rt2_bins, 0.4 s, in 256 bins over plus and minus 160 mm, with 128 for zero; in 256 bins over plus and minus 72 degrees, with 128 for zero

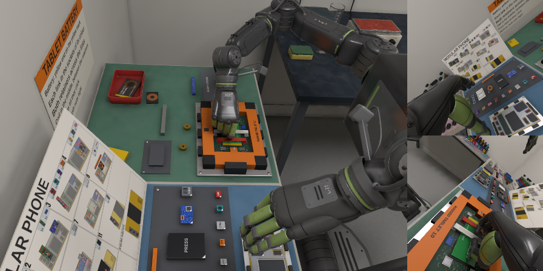R 430 -136 13, -3 2 -100, 2 100 2, 1, tips 18 34 106, 18 57 108, 7 44 64, -9 41 57, -20 39 54. L 409 296 247, 0 0 -100, -100 0 0, 96, tips 15 12 123, 21 -106 124, 4 -106 125, -13 -107 122, -28 -104 102. Base. Camera 575 534 710, -7 -68 -73, -100 3 7

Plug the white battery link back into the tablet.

0 128 128 126 128 128 128 255 128 128 128 128 128 128 128 128 128 128 128 128 128 128 128 128 128 128 128 128 128 0 128 128 128 128 128 128 128 128 128 128 128 128 128 128 128 128 128 128
